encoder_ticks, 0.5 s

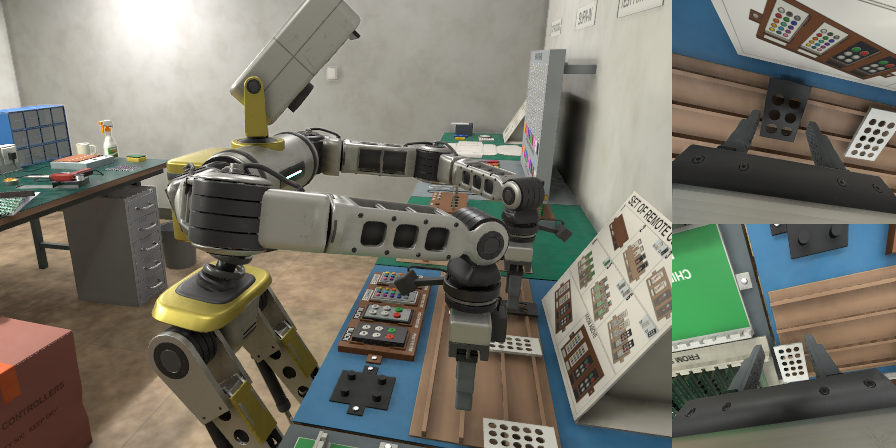R joints 110 52 -117 92 -78 79 -150, 480 -295 885, 0 0 -100, -10 99 0, 56. L joints 85 21 -88 71 86 -89 -126, 535 103 844, 0 0 -100, 7 -100 0, 64. Torso joints 333. Base. Camera 518 -908 1300, -32 90 -30, 94 33 -1
3297,2638,721,3092,1161,2950,341,56,3013,2286,1050,2851,3022,1038,610,64,333,0,0,2048

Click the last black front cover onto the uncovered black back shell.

3296,2638,721,3091,1161,2950,340,56,3010,2285,1049,2841,3017,1042,600,64,332,0,0,2048
